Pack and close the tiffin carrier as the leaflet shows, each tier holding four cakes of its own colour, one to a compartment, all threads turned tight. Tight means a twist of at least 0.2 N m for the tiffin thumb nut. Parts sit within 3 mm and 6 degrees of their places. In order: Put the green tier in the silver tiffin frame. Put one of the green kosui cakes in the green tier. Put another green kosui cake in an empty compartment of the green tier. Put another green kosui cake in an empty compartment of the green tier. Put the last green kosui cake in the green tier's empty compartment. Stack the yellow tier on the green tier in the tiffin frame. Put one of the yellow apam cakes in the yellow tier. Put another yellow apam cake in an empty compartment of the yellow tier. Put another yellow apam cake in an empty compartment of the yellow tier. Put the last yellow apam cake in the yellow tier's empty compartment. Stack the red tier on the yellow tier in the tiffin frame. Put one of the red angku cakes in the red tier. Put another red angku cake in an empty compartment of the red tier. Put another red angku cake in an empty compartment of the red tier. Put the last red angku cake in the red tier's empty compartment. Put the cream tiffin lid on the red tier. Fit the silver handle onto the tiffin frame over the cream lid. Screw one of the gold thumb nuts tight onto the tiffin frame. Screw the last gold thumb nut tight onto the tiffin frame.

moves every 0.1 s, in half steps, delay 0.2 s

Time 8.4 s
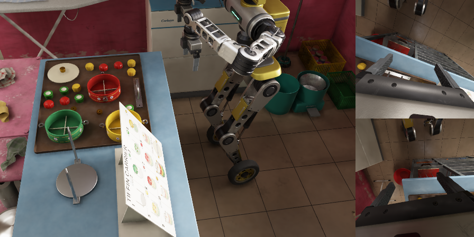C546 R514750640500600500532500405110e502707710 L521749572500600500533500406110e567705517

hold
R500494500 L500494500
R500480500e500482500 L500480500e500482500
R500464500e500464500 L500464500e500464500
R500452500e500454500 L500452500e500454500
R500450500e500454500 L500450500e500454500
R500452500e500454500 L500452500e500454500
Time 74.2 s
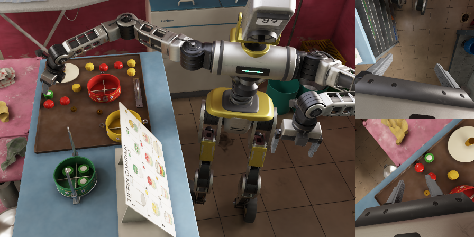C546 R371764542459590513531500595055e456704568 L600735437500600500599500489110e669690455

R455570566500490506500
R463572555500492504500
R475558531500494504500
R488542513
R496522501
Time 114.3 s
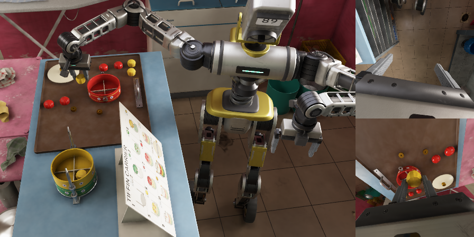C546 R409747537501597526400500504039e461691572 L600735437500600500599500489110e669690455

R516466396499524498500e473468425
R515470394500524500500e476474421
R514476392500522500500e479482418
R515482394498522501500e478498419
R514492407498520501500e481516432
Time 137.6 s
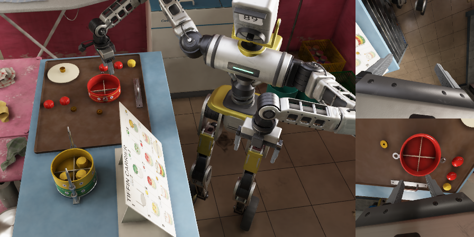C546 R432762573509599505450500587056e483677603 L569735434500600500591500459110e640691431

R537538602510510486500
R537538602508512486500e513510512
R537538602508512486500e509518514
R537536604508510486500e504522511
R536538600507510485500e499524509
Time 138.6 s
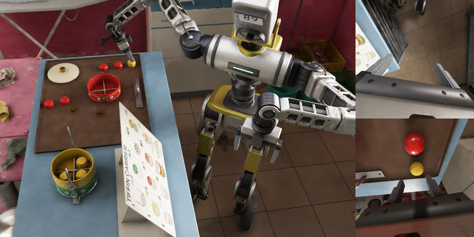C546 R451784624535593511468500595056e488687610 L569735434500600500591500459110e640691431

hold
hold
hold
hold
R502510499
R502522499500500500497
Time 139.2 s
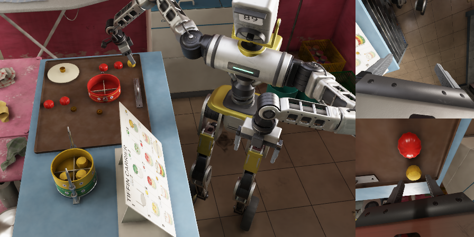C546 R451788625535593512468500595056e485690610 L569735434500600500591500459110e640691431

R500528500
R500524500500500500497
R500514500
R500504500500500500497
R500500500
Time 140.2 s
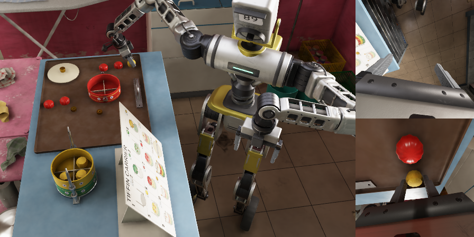C546 R451794625536593512468500595042e484694609 L569735434500600500591500459110e640691431

hold
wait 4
R500484500500500500497
R499464498500500500496
R500436494500500500509
R496420484500500500497e526454501
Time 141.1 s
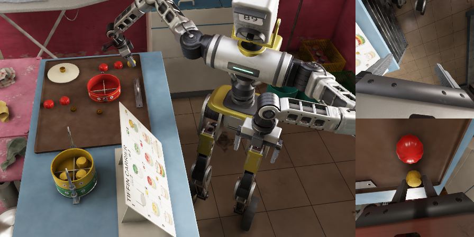C546 R451793625536593512468500595039e484693609 L569735434500600500591500459110e640691431

R484426459500496500496
R474444431500490500509
R466464417499480498497
R465478415499470498496
R465484415500462500509e473496480
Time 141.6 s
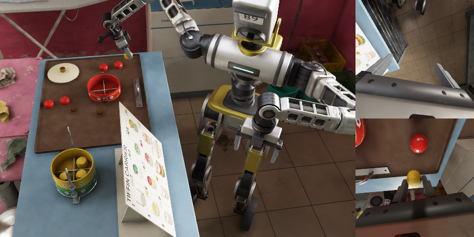C546 R448776617534593514465499594036e487682608 L569735434500600500591500459110e640690431

R465484413498462501497
R465484413498462501500
R465484415500462500496
R463484414500462500509
R463484414500462500500e461520476
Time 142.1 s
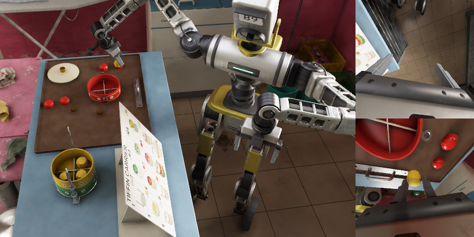C546 R439770594529593524437500578035e480680602 L569735434500600500591500459110e640691431

R463484414500462500509
R463484414500462500500
R464484415500462500500
R465484413500462500500
R463484414500462500500
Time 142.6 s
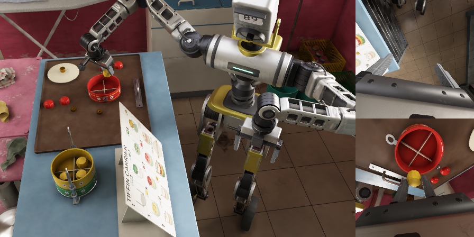C546 R429766571519593533414499551035e469684594 L569735434500600500591500459110e640691431

R463484414500462500500
R463484414500462500500
R462484412498462501500
R463484414498464501500
R465482415500464500500
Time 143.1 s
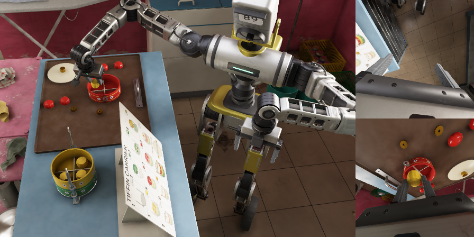C546 R419761548507593537402500518035e457695584 L569735434500600500591500459110e640691431

R465478415500462500500
R464478417501462502500e477562428
R467478425501466502500e481536428
R471478430501468502500e485512433
R471474430500468500500e488496434
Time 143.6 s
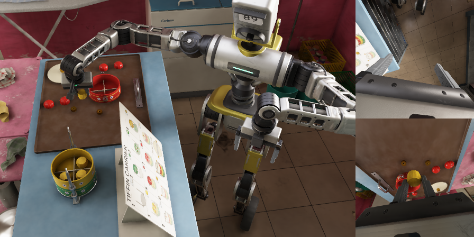C546 R409756525494593536401500484035e449713567 L569735434500600500591500459110e640690431

R468470422500466500500e491492426
R464464415499464503500
R465462413499462503500
R466462417501462502500
R468464422500464500500
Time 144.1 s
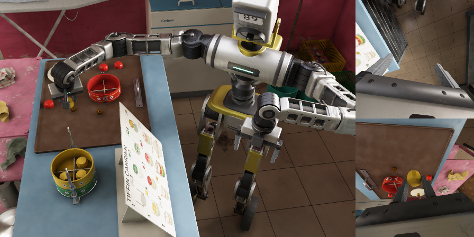C546 R401749505483593533411500455035e446713547 L569734434500600500591500459110e640690431

R472470432498468501500
R478478448499478503500
R486488469499486503500
R494496485
R499498496500498500500
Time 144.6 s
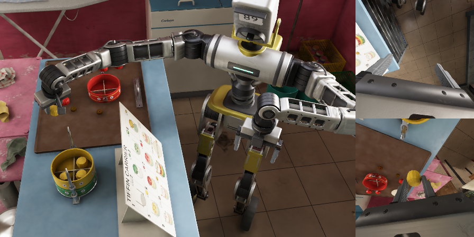C546 R393740486474593527428500431035e449708527 L569735434500600500591500459110e640690431

R500500500
hold
B500500503
B500500515
B500500533
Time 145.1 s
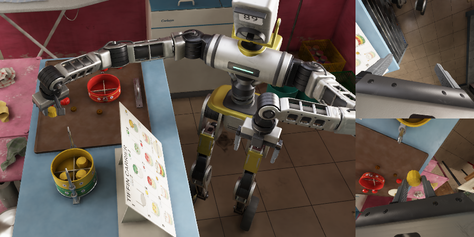C546 R393739484473593526430500429035e449707525 L569735434500600500591500459110e640690431

R503498497 B500500547
L504500499 B500500550
R501500497 B500500540
R498500501 B500500522
R497500503
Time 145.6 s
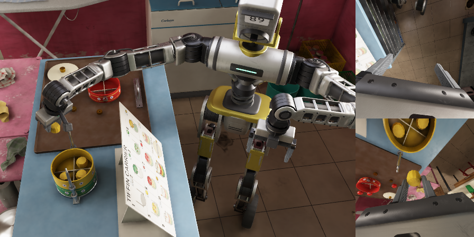C546 R400739462470593523439500421035e451707510 L581735434500600500596500471110e652690439

L496500501
R499502503
hold
hold
hold
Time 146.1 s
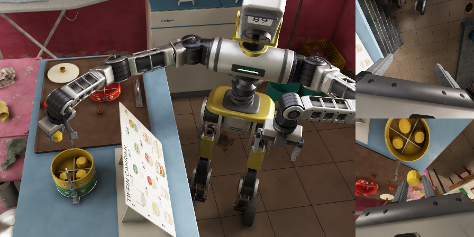C546 R403739456469593522442500419035e452707505 L585735435500600500597500474110e656690442

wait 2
Re498486505 Le500500500
hold
Re498480507
Re498476507
Re499476509
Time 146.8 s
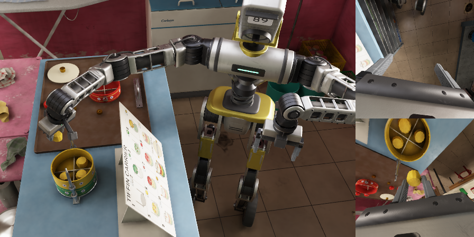C546 R403739456469593522442500419035e452706506 L585735435500600500597500474110e656690442

hold
hold
hold
R500514500
R500532500
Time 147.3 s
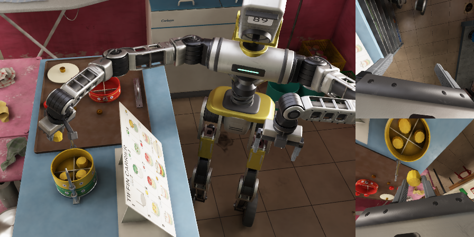C546 R403739455469593521442500418035e452702507 L585735435500600500597500474110e656690442

R500554500
R499574498
R499590498
R502596499
R502594499
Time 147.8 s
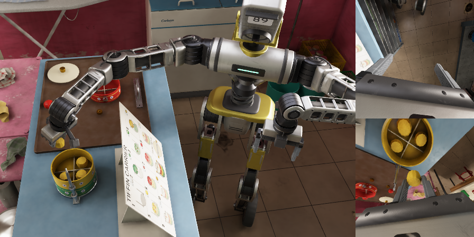C546 R403750455469593522442500419035e451706508 L585735435500600500597500474110e656690442

R500588500
R500570500
R500550500
R500536500
R500528500
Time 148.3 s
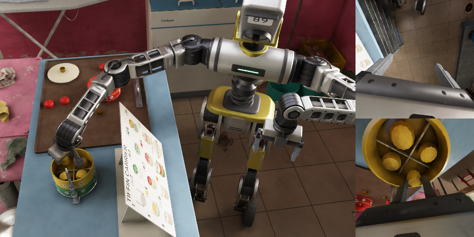C546 R403774455469593522442500419035e451715508 L585735435500600500597500474110e656690442

R500516500
R500504500500500500512
hold
hold
hold
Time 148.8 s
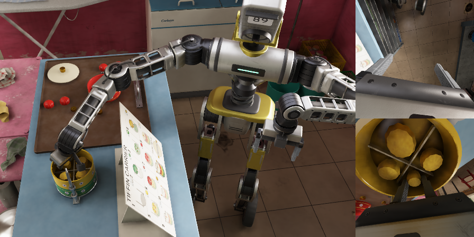C546 R403779455469593522442500419043e452717507 L585735435500600500597500474110e656690442

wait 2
R500484500
R500462500e494478502
R500434500
R500412500
R500396500
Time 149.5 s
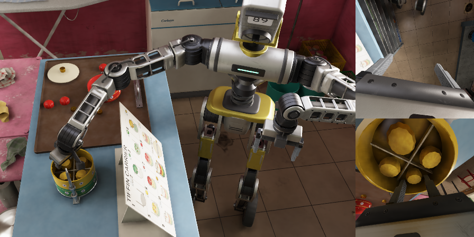C546 R403776455469593522442500419047e452715507 L585735435500600500597500474110e656690442

R499392503
R490402519
R481422539
R467468566499500498500
R459512584498498494500
